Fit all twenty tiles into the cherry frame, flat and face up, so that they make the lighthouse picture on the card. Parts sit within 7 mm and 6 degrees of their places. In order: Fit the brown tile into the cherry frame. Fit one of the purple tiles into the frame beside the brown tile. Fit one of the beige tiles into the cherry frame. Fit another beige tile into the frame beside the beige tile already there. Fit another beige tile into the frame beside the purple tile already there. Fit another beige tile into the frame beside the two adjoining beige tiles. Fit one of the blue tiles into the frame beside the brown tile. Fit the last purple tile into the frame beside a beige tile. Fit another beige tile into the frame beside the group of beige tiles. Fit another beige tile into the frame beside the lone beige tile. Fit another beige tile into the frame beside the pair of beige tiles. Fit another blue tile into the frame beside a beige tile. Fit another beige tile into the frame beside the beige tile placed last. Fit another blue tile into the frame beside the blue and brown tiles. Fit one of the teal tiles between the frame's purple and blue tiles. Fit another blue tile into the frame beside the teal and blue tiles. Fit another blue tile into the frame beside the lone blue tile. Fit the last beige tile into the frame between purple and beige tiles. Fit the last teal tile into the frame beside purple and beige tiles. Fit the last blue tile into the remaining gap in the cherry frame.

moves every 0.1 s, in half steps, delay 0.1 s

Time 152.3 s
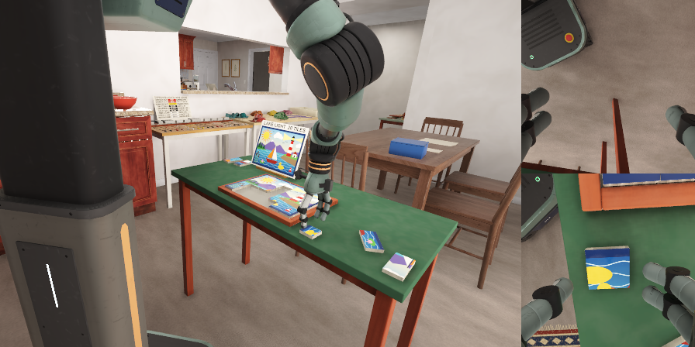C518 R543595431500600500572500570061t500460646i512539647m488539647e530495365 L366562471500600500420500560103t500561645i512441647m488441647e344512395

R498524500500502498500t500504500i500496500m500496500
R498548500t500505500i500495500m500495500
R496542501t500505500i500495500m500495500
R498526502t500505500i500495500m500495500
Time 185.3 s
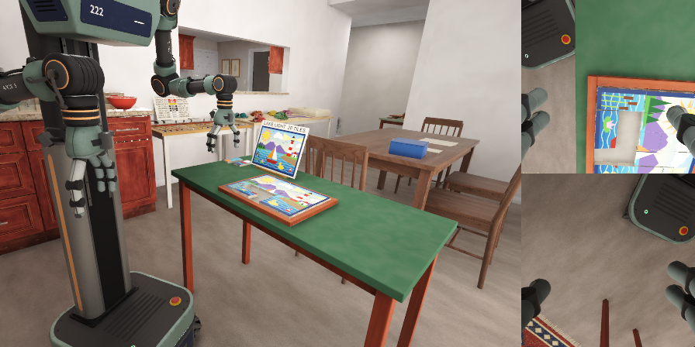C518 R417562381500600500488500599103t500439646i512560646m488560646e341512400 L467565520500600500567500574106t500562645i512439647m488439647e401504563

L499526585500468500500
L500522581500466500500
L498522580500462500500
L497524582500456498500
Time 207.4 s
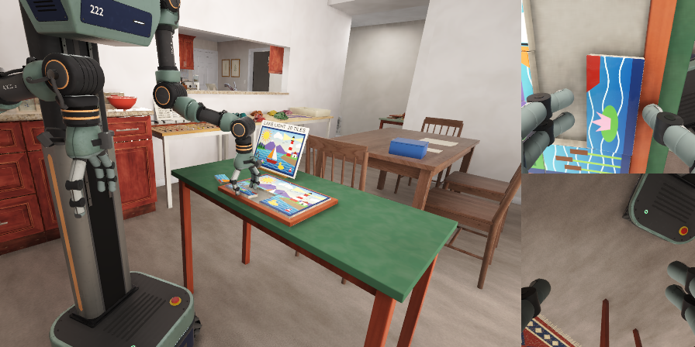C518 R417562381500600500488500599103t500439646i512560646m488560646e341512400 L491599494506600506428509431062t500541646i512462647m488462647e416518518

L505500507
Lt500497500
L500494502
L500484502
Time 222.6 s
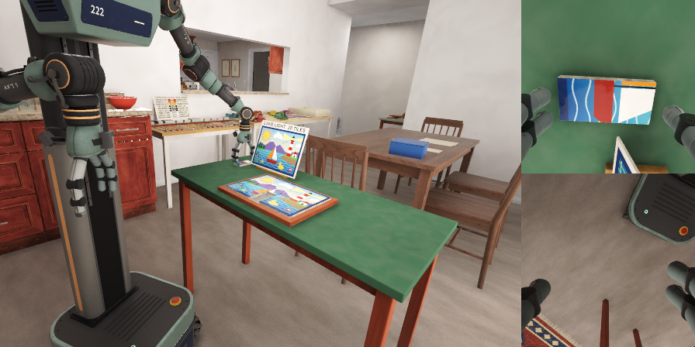C518 R417562381500600500488500599103t500439646i512560646m488560646e341512400 L482602604499600499570501572097t500557645i512443647m488443647e428491577

L498518498i500505500m500505500
L498506498t500498500i500501500m500501500
L498500500t500499501i500502501m500501501
Lt500495502i500504501m500504501
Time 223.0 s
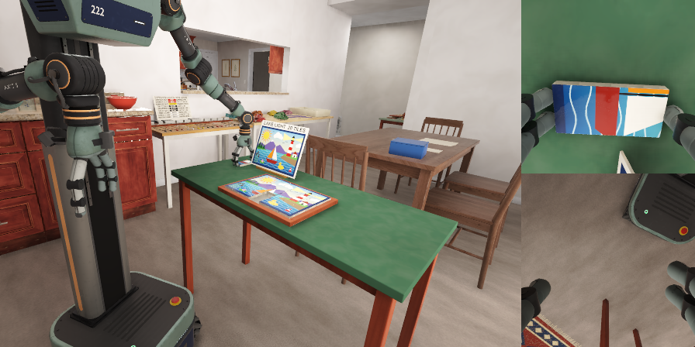C518 R417562381500600500488500599103t500439646i512560646m488560646e341512400 L482604604500600500570501572095t500557645i512445646m488445647e430493575

Lt500492502i500507501m500507501
Lt500492501
Lt500491500i500508500m500508500
hold
L498492500
L500476500
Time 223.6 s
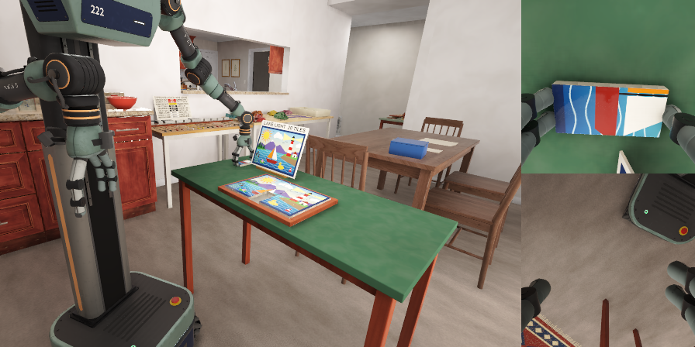C518 R417562381500600500488500599103t500439646i512560646m488560646e341512400 L482604604499600500570501572093t500556646i512446647m488446647e429493575

L493462493500508498500
L475454479500520498500
L453454458500530500500
L436460437500536500500
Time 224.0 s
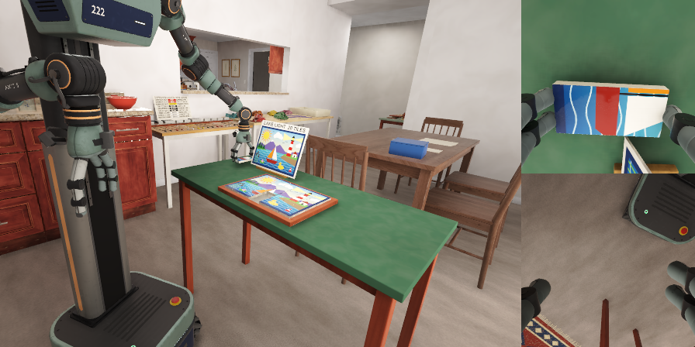C518 R418562381500600500488500599103t500439646i512560646m488560646e341512400 L478597601500600501577499564092t500556646i512447647m488447647e420483586

L421470423500536500500
L415484412498534500500
L415494406498530502500
L418498403498526502500
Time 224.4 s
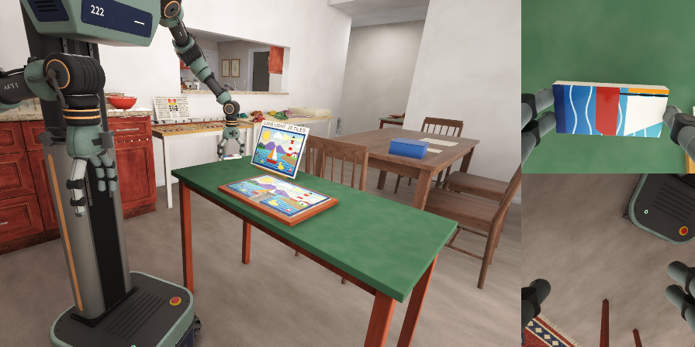C518 R417562381500600500488500599103t500439646i512560646m488560646e341512400 L461592584500600501591499542092t500556646i512447647m488447647e411471593

L427498398498520500500
L443498392500508500500
L470498387500494500500
L522496394500482500500
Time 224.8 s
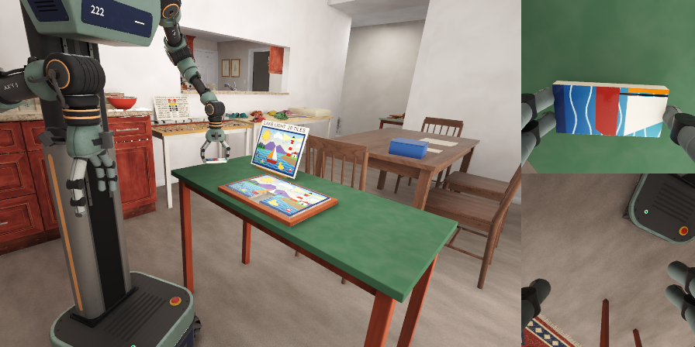C518 R417562381500600500488500599103t500439646i512560646m488560646e341512400 L447592561500600500595500533092t500556646i512447647m488447647e397479587

L565498406500472502500
L593498417500468502500
L604498431500470500500
L604498431498472500500
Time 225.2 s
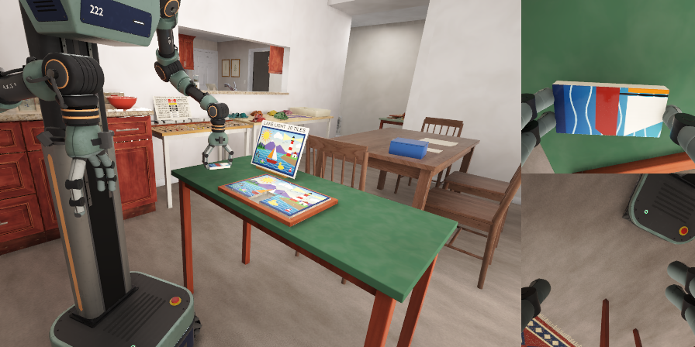C518 R417562381500600500488500599103t500439646i512560646m488560646e341512400 L462592542500600500586500551092t500556646i512447647m488447647e400499570

L593498423498474500500
L579498405500478500500
L558498393502484500500
L540496382500488498500
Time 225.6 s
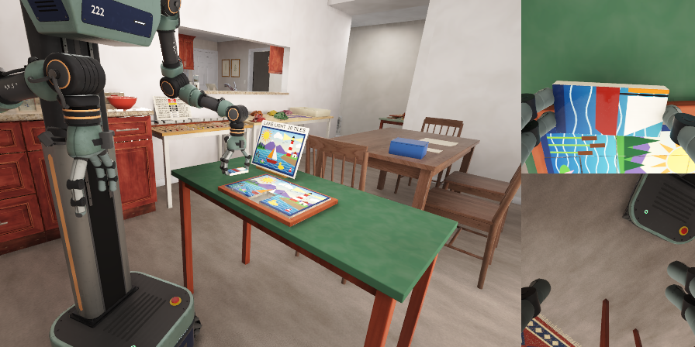C518 R417562381500600500488500599103t500439646i512560646m488560646e341512400 L481592524499600500575501566092t500556646i512447647m488447647e411513547

L530496379500490498500
L533498383500492500500
L546500391500496500500
L566508398
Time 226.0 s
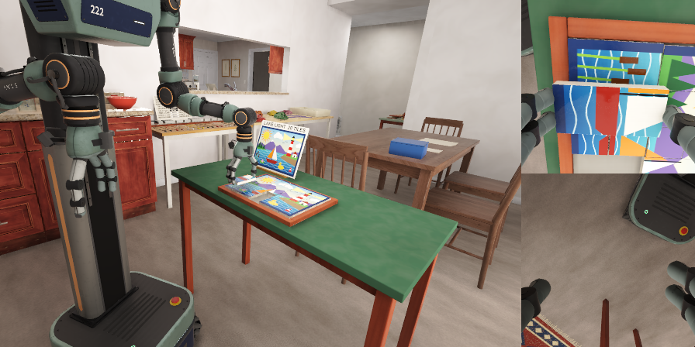C518 R417562381500600500488500599103t500439646i512560646m488560646e341512400 L489592498499600500571501571092t500556646i512447647m488447647e418518522

L574516415
L558518441500502498500
L534514468
L511506489
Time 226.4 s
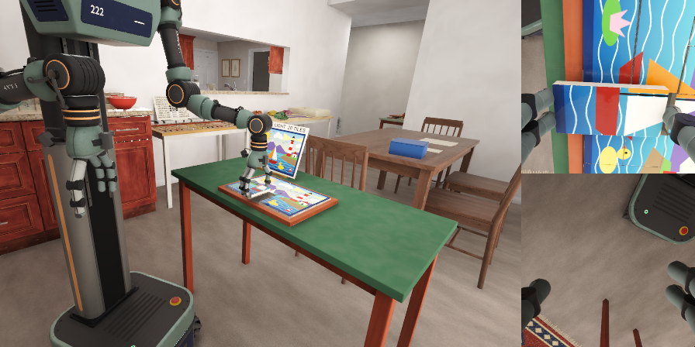C518 R418562380500600500488500599103t500439646i512560646m488560646e341512400 L503596481500600501571500570092t500556646i512447647m488447647e432515509

hold
hold
hold
hold
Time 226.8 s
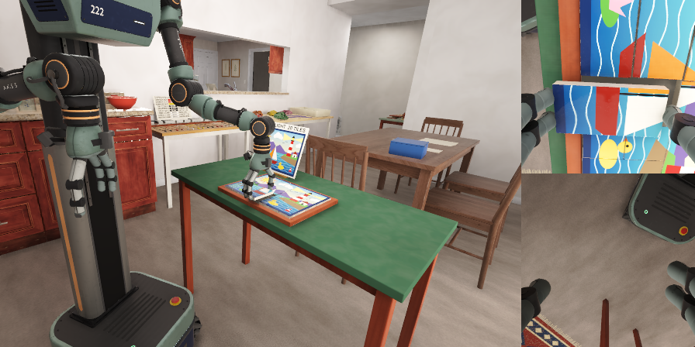C518 R417562381500600500488500599103t500439646i512560646m488560646e341512400 L503596481500600500571500570092t500556646i512447647m488447647e433515509

hold
L499498504
hold
hold
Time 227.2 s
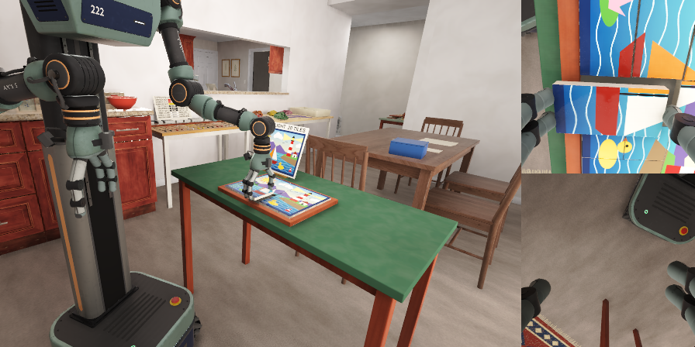C518 R418562381500600500488500599103t500439646i512560646m488560646e341512400 L504596481500600500571500570092t500556646i512447647m488447647e433515509

hold
L496504499
L496510499500502500500
L496512499
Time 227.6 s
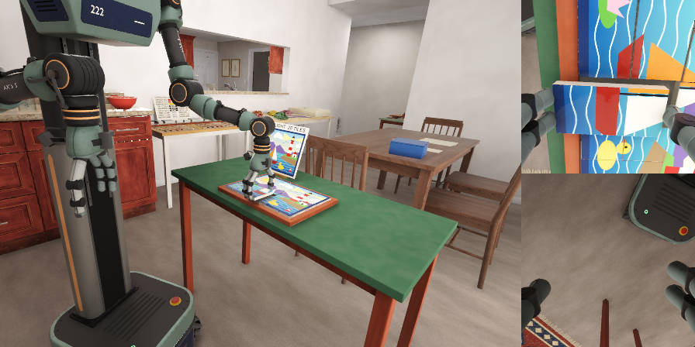C518 R417562381500600500488500599103t500439646i512560646m488560646e341512400 L503597481500600500571500570092t500556646i512447647m488447647e433515509

L498510500
L498506500498500500500
hold
L500500502
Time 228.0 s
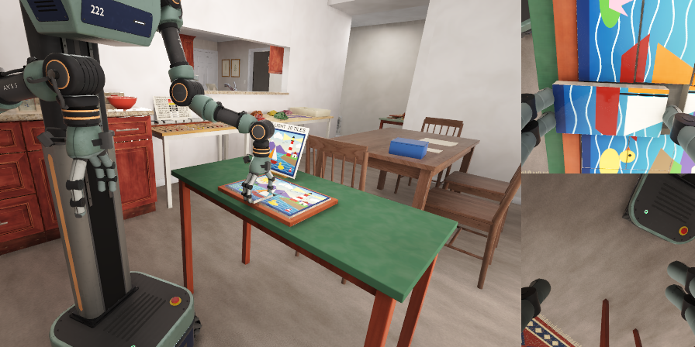C518 R417562381500600500488500599103t500439646i512560646m488560646e341512400 L503600481500600500572500570092t500556646i512447647m488447647e433514509

hold
hold
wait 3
L498496500
hold
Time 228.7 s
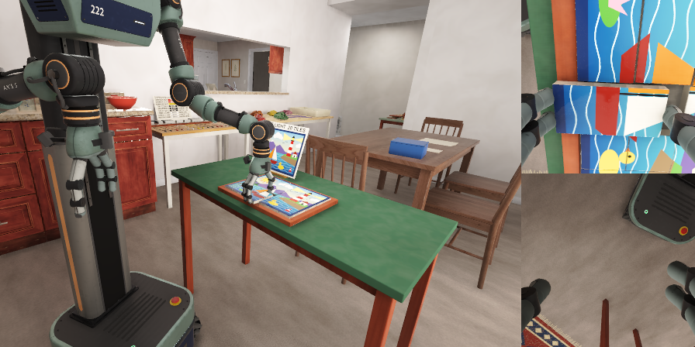C518 R417562381500600500488500599103t500439646i512560646m488560646e341512400 L503600481500600499572500570092t500556646i512447647m488447647e434514509

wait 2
L498498502t500495500i500503500m500503500
L498500502t500499500i500500501m500500501
Lt500501500i500498500m500498500
Lt500503500i500497500m500497500
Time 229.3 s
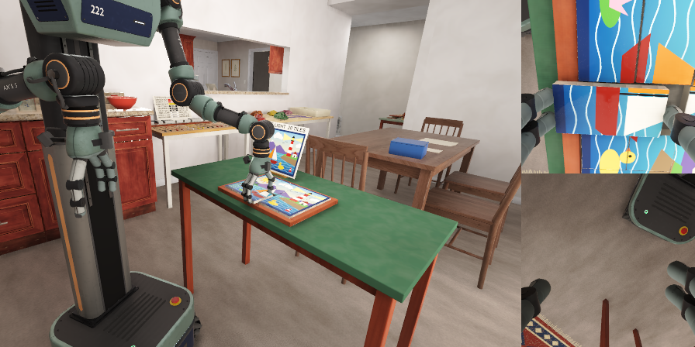C518 R417562381500600500488500599103t500439646i512560646m488560646e341512400 L503600481500600499572500570094t500557646i512445647m488445647e434514509

L498494500504500497500t500504500i500497500m500497500
L498492500509500493500t500504500i500496500m500496500
L505494509507500493500t500502500
L514496518
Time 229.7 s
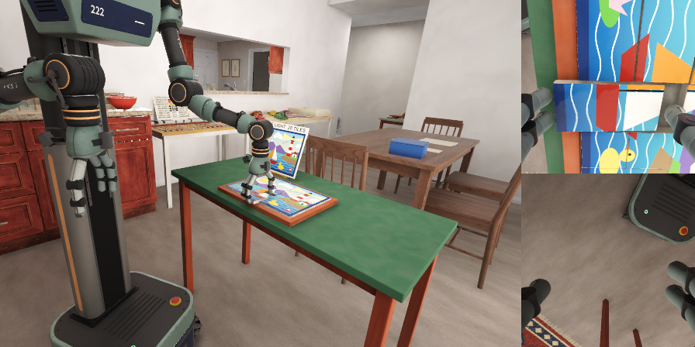C518 R417562381500600500488500599103t500439646i512560646m488560646e341512400 L503599481503600503572496569102t500561646i512442647m488442647e432515508

L519498521
L518498520
L512498516
L507498509
